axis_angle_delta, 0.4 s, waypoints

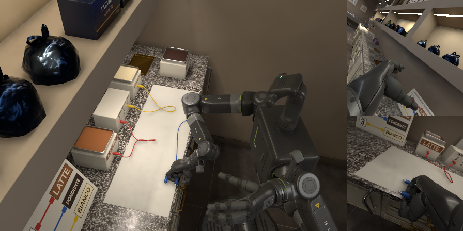R 422 45 898, 9 29 -95, 96 -28 0, 12, tips 17 27 106, 17 66 108, 6 43 74, -10 40 66, -22 39 60. L 365 380 1397, 92 -35 -16, -38 -90 -21, 96, tips 15 12 123, 21 -106 124, 4 -106 125, -13 -107 122, -28 -104 102. Base. Camera 518 755 2046, -6 -70 -71, -100 4 4

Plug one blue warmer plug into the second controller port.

right position: 0.0 0.0 -0.1; rotation: -0.41 0.66 0.63 0.1; gripper: 0.5; thumb: 0.0 0.5 0.0; index: 0.1 -0.5 0.0; middle: 0.0 0.0 0.0; ring: 0.0 0.0 0.0; little: 0.0 0.0 0.0
left position: 0.0 0.0 0.0
